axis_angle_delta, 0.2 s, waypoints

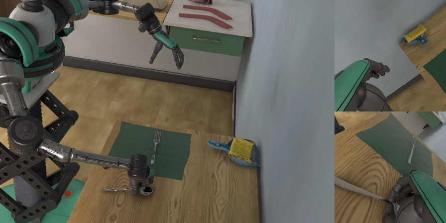R 504 -249 6, 0 0 -100, -5 100 0, 0, tips 17 36 106, 20 52 107, 7 43 68, -10 40 60, -21 39 55. L 484 239 265, 0 0 -100, -100 0 0, 96, tips 15 12 123, 21 -106 124, 4 -106 125, -13 -107 122, -28 -104 102. Base. Camera 720 -1287 993, -11 84 -53, 98 19 9

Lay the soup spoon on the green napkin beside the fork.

right position: 0.0 0.0 2.2; thumb: 0.1 0.3 -0.2; index: 0.0 -0.3 -0.2; middle: 0.0 0.0 -0.2; ring: 0.0 0.1 -0.2; little: 0.0 0.1 -0.1
left position: 0.0 0.0 0.0
base: 0.0 0.0 0.0
